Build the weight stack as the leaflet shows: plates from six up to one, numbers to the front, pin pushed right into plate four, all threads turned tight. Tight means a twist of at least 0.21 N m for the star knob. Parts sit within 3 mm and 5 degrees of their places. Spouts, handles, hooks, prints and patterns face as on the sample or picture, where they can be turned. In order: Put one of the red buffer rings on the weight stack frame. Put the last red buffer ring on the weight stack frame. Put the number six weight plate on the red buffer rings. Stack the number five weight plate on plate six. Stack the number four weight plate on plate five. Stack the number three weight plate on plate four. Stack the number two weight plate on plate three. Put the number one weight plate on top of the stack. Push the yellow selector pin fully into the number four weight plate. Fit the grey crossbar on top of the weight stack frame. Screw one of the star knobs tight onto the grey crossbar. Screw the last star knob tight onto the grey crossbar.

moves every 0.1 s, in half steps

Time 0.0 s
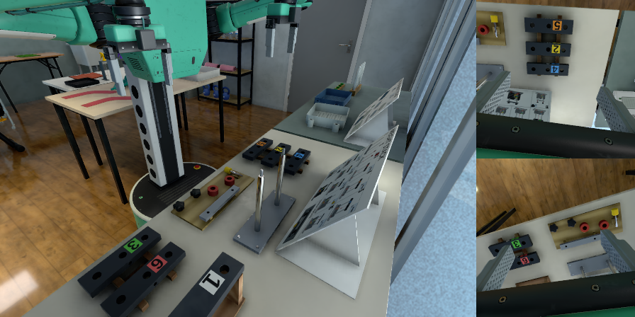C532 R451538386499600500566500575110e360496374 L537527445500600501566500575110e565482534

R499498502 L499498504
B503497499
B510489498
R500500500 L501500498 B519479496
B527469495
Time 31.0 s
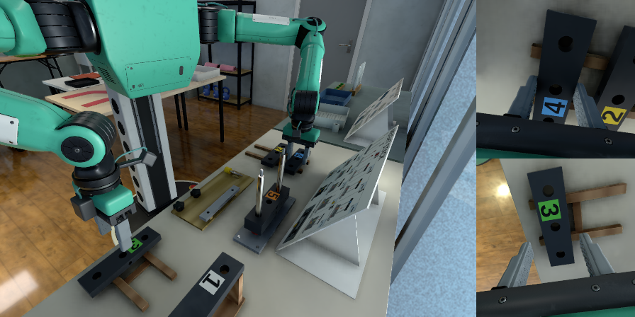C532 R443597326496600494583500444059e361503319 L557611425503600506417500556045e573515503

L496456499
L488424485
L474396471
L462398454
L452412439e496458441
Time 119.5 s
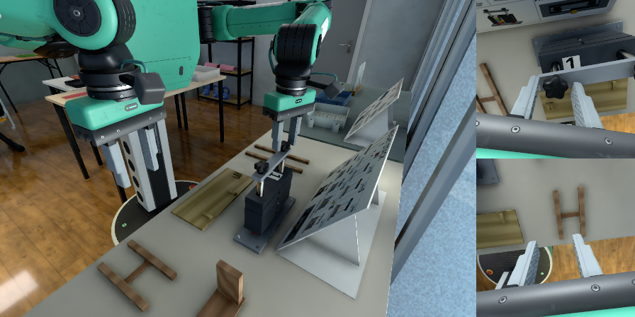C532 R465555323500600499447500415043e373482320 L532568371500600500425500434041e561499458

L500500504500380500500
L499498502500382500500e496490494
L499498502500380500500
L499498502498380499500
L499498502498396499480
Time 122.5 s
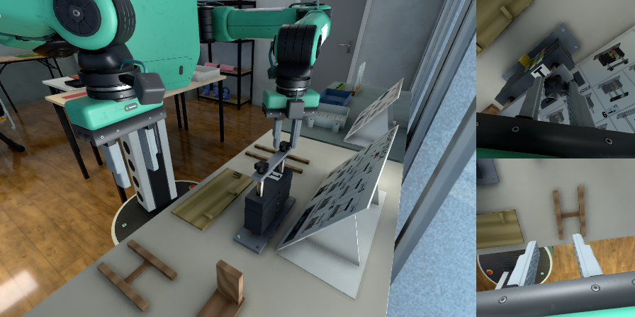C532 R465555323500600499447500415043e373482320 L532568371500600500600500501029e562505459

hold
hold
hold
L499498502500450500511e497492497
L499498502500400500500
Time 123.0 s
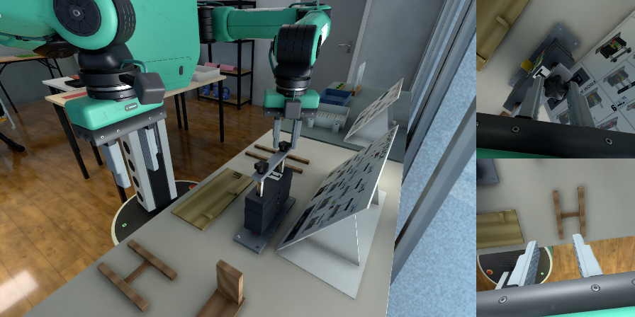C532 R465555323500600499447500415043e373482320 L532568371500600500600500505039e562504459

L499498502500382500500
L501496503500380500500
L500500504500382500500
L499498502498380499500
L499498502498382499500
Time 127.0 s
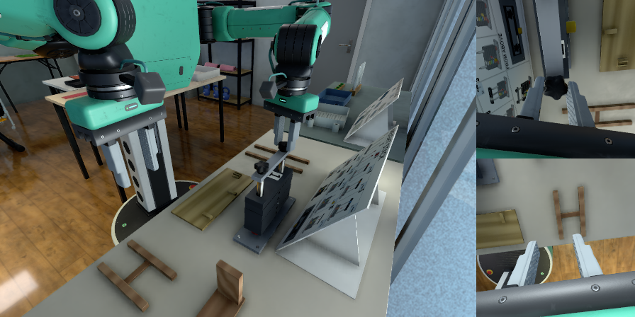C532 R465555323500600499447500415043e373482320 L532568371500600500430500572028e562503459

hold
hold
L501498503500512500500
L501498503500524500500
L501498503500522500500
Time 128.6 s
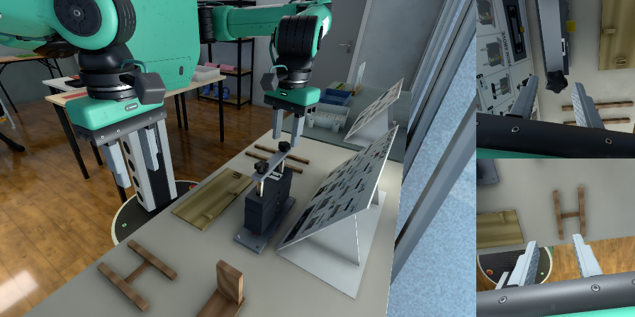C532 R465555323500600499447500415043e373482320 L532563371500600499435501576043e562500460

L501432549
L504446574e521470557
L505466585e524476569
L505482572
L503488548502500501500
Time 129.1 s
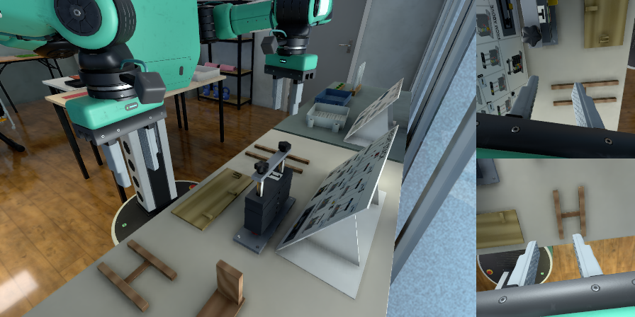C532 R465555323500600499447500415043e373482320 L533551388500600499435501576043e568493475

L500494523
L499498508
hold
hold
hold
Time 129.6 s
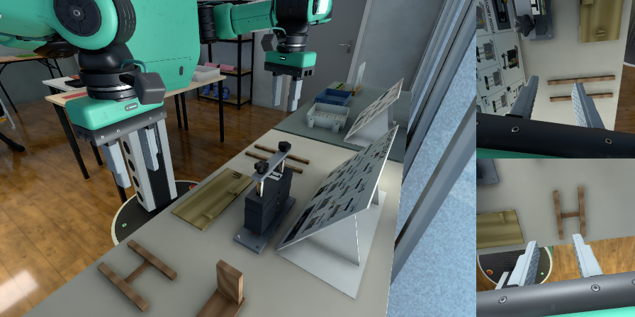C532 R465555323500600499447500415043e373482320 L533550391500600500435500576043e568493478

hold
hold
hold
hold
hold
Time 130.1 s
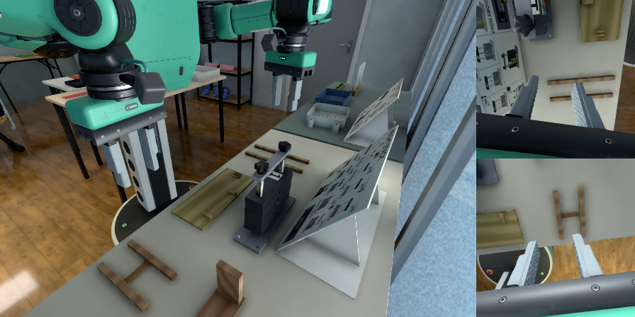C532 R465555323500600499447500415043e373482320 L533550391500600500435500576043e568493477

done
